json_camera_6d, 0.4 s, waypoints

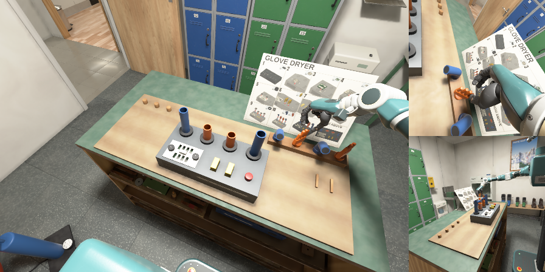R 384 -40 674, 0 62 79, -45 -71 55, 24, tips 15 27 125, 24 66 126, 7 66 125, -10 40 67, -22 39 60. Base. Camera 662, 0 -62 -79
{"arm": {"position": [0.384, -0.040, 0.674], "rotation": [-0.894, 0.351, -0.278, -0.448, -0.706, 0.549], "gripper": 0.024, "thumb": [0.015, 0.027, 0.125], "index": [0.024, 0.066, 0.126], "middle": [0.007, 0.066, 0.125], "ring": [-0.010, 0.040, 0.067], "little": [-0.022, 0.039, 0.060]}, "base": [0.000, 0.000, 0.000]}

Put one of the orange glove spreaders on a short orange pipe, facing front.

{"arm": {"position": [0.381, -0.013, 0.705], "rotation": [-0.894, 0.353, -0.275, -0.448, -0.707, 0.547], "gripper": 0.024, "thumb": [0.015, 0.029, 0.125], "index": [0.024, 0.065, 0.126], "middle": [0.007, 0.065, 0.125], "ring": [-0.010, 0.041, 0.066], "little": [-0.021, 0.039, 0.060]}, "base": [0.000, 0.000, 0.000]}
